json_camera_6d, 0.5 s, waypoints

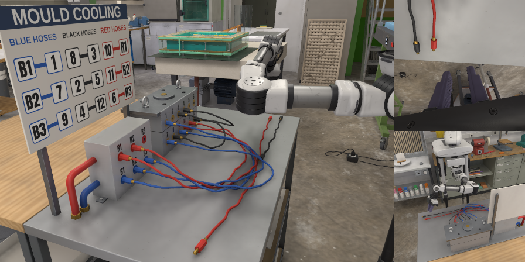R 262 -170 1284, -1 62 78, -100 3 -4, 25. Base. Camera 489, -2 -92 -38
{"arm": {"position": [0.262, -0.170, 1.284], "rotation": [0.046, 0.783, -0.621, -0.999, 0.028, -0.038], "gripper": 0.025}, "base": [0.000, 0.000, 0.000]}

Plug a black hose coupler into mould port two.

{"arm": {"position": [0.371, -0.095, 1.353], "rotation": [-0.341, 0.762, -0.551, -0.916, -0.139, 0.375], "gripper": 0.025}, "base": [0.000, 0.000, 0.000]}
